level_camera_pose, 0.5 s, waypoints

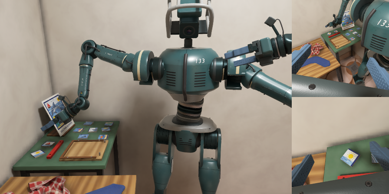R -515 445 1084, -86 49 -15, -10 13 99, 110. L 297 96 783, -82 32 46, 56 32 77, 110. Base. Camera 1425, -1 27 96, 100 3 0
R371611521414549485490513599110 L574524446418532546556532577110 B500500500

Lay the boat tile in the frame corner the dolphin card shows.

R374615540420560504505500600110
